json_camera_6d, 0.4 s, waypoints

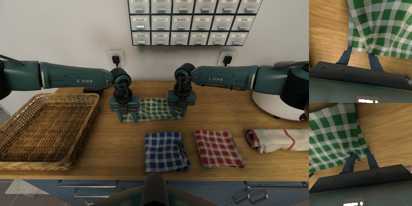R 109 50 607, 0 74 67, 100 1 0, 35. L -116 72 584, 0 74 67, 100 0 0, 50. Base. Head 0 42. Camera 1358, 0 -74 -67
{"right": {"position": [0.109, 0.050, 0.607], "rotation": [0.007, -0.670, 0.742, 1.000, 0.007, -0.002], "gripper": 0.035}, "left": {"position": [-0.116, 0.072, 0.584], "rotation": [-0.006, -0.674, 0.739, 1.000, -0.004, 0.004], "gripper": 0.050}, "base": [0.000, 0.000, 0.000], "head": [0.001, 0.733]}

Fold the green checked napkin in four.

{"right": {"position": [0.110, 0.038, 0.597], "rotation": [0.005, -0.671, 0.742, 1.000, 0.005, -0.002], "gripper": 0.035}, "left": {"position": [-0.118, 0.061, 0.575], "rotation": [-0.006, -0.673, 0.739, 1.000, -0.002, 0.006], "gripper": 0.050}, "base": [0.000, 0.000, 0.000], "head": [0.001, 0.733]}
